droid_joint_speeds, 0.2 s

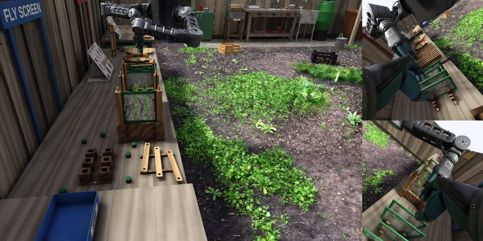R joints 92 26 -92 126 62 -58 47, 357 94 1087, 4 4 -100, 47 88 6, 40, tips 15 19 124, 23 74 125, 6 75 126, -10 40 66. L joints 55 56 -51 104 115 -93 -74, 426 211 1063, -4 -7 -100, 49 87 -9, 39, tips 15 -20 124, 24 -74 125, 7 -74 125, -10 -40 66. Torso joints 403. Base. Camera 1420 1698 1481, -60 -65 -47, -74 67 2

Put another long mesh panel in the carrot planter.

[0.00, -0.02, 0.00, -0.01, -0.01, 0.00, 0.01, 0.58, 0.000, 0.000, 0.000, 0.000, 0.000, 0.000, 0.000, 0.000, 0.000, 0.000, 0.000, 0.000, 0.00, 0.01, 0.00, 0.00, 0.00, -0.01, -0.01, 0.59, 0.000, 0.000, 0.000, 0.000, 0.000, 0.000, 0.000, 0.000, 0.000, 0.000, 0.000, 0.000, 0.000, -0.115, -0.169, -0.28]
